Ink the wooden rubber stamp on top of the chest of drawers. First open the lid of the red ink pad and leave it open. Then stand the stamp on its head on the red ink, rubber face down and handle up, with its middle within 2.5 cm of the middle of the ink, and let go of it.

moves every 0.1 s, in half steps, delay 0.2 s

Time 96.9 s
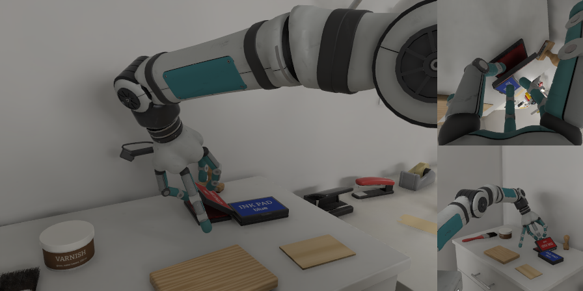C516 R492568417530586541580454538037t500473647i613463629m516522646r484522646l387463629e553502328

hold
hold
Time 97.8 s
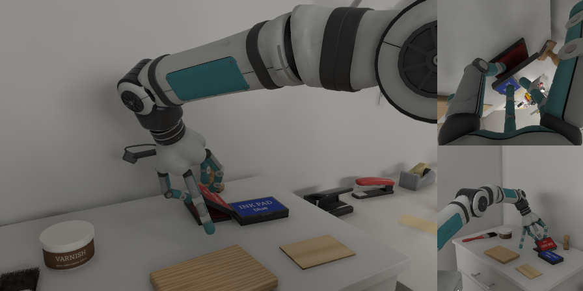C516 R493569418530586541580454539037t500473647i613463629m516522646r484522646l387463629e553501328

R522500505t500503500i501500500m499498500r501498500l500500499
R512488500t500503501m498497500r502497500
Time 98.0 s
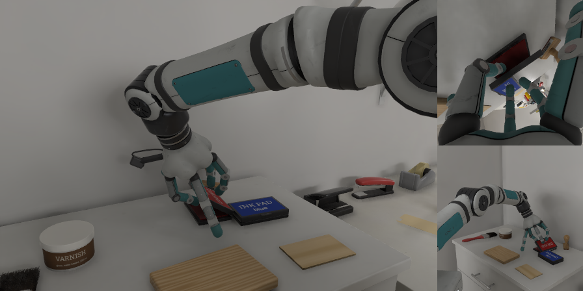C516 R496571419531586541579452539036t500474647i613463629m515521646r485521646l387463629e554499329

R506482498i501500499l499500499
R504482498t500504500m498497500r502497500
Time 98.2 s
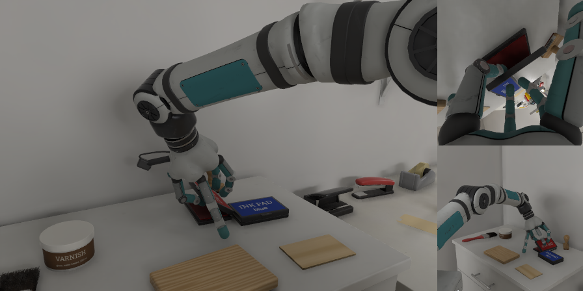C516 R499572420531586541579453539030t500478645i612464630m514519646r486519646l389464630e556498329

R504484498t500505500m498497500r502497500
R506486498t500505500m498497500r502497500
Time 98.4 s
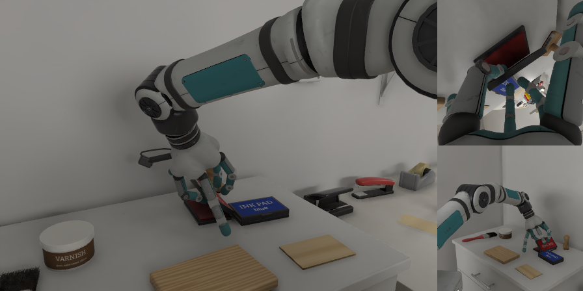C516 R500571420531586541579453539028t500478647i612464630m513518646r487518646l388464629e556496329

R502492496t500505500m498497500r502497500
R498498494t500505500m497496500r503496500
